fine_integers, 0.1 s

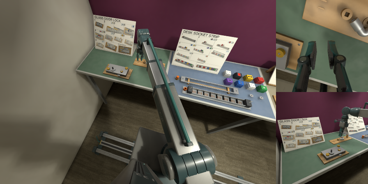R 709 381 989, 6 11 -99, 37 -93 -8, 20. Camera 19 189 1642, 48 14 -86, 29 -96 0
70931,38105,98901,-29902,-5649,-1180,1996

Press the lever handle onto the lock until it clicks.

73976,33169,98801,-27800,-12576,-1912,1997
